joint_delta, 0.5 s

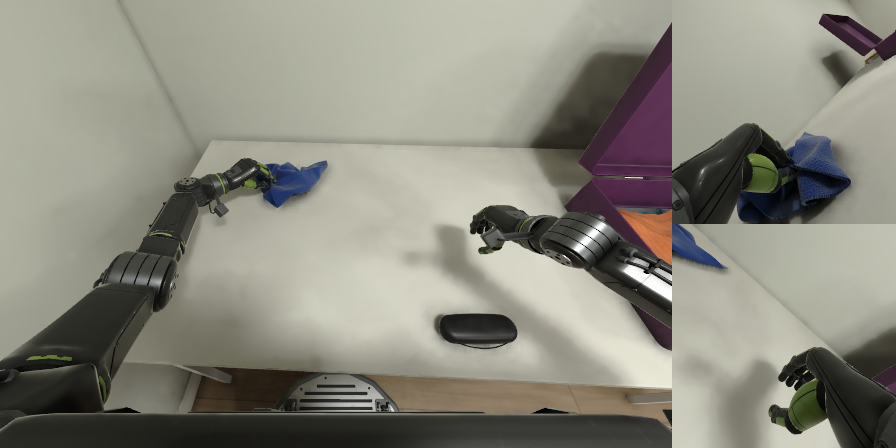R joints 4 73 -16 127 38 -60 48, 430 -334 101, 11 -1 -99, 99 0 11, 35, tips 15 22 124, 21 72 125, 4 72 125, -13 72 122, -27 74 109. L joints 49 20 -16 32 109 -56 -95, 684 205 48, 43 -51 -75, -50 56 -66, 0, tips 15 -39 125, 22 -54 126, 3 -47 126, -12 -47 122, -28 -49 109. Torso joints 383. Base. Head 0 52. Camera 98 -1 585, 62 0 -79, 0 -100 0

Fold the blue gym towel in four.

R500500500500500500500499t500499500i500501500m500500500r500500499l500500500 L495516492556488496555500t505458477i497525488m502511493r500499500l500500500 E499500
